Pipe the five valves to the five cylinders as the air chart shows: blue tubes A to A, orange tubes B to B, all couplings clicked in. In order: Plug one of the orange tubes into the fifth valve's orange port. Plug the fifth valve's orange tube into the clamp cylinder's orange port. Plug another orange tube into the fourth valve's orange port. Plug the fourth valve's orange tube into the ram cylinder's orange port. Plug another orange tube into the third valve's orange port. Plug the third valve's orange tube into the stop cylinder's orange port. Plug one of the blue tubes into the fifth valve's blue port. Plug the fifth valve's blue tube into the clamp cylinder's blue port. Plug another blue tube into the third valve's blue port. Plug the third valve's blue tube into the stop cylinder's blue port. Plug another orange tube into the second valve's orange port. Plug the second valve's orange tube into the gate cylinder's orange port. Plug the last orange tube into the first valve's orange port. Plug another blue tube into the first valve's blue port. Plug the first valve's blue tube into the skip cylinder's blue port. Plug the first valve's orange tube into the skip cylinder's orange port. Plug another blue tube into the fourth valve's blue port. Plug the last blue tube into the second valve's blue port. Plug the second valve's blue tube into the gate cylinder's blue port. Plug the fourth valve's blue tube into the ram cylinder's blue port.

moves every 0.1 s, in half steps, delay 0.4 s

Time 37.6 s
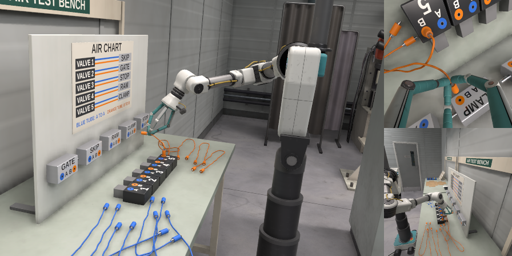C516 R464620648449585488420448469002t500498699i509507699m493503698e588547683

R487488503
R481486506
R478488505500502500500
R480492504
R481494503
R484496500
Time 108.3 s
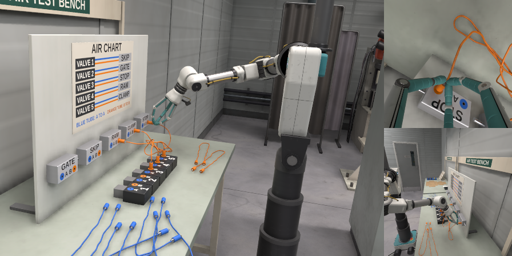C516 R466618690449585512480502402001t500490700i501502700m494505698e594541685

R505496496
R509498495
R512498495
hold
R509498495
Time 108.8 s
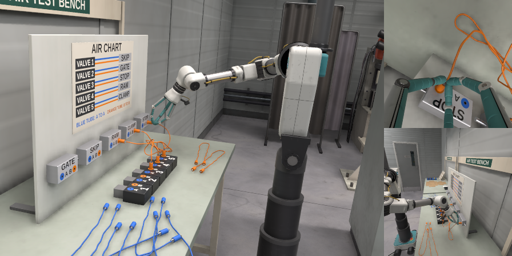C516 R465618690449585512480502402001t500490699i501502700m494505698e592541685

hold
Rt500510497i488492495m504496498
Rt500511496i487491494m506496497
Rt500512496i485490493m507495497
Rm508495496
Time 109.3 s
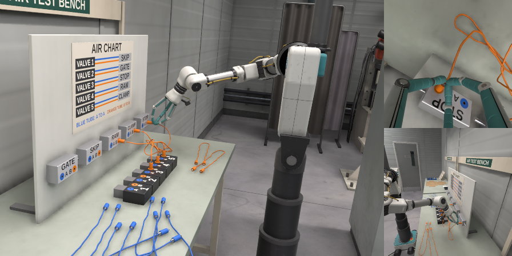C516 R466618690448585512481502402000t500490700i501502700m494504698e594540685

Rt500508497i492494495m504497498
Rt500498498i505502498m496502500
Rt500492500i515507500m491505502
Rt500491500i517508500m491505502
Rt500492501i515507501
Rt500498500i505503500
Ri500501500
Ri498499500
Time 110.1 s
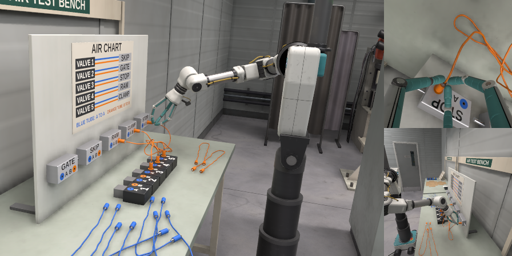C516 R466618690448585512481502402014t500485699i509506699m488507699e595540685

hold
R503494497
R509484495
R520468493
R539452488
R558440485
R577436479498500494500
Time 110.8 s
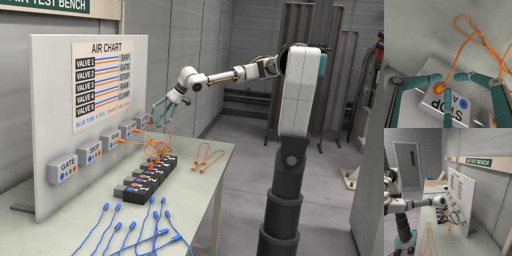C516 R466618690448585512481502402026t500480699i517510699m483509700e595540685

R590434476497500487500
R599436474495500478500
R603438470494498471500
R606444470491498465500
R609450470490500464500
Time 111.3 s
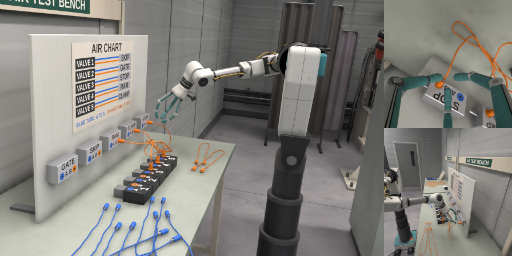C516 R474610688448585512480502402026t500480699i517510699m483509700e602535686

R607454472490500464500
R604458471491500465500
R593466473493500467500
R578472478494500471500
R552482484
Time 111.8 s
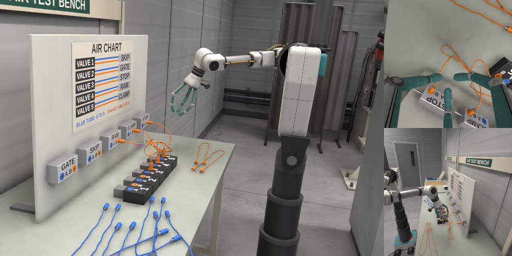C516 R495600683464593508481501402026t500480699i517510699m483509700e612526686

hold
hold
hold
hold
hold
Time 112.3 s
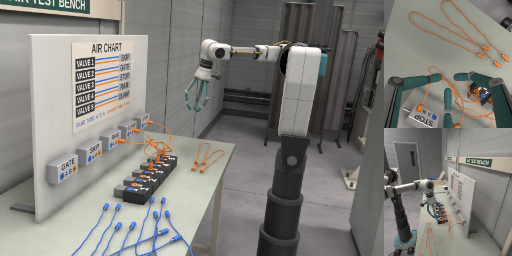C516 R513594679483598504481501402026t500480699i517510699m483509700e617522685

B499503500
B495513500
B490527500
B485540500
B481551500
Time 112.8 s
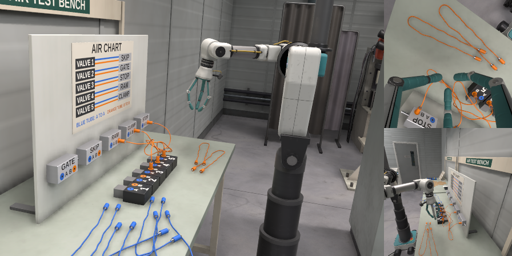C516 R515594678485599503481500402026t500480699i517510699m483509700e617522685

B478558500
B476560501
B477556501
B480550500
B484540500
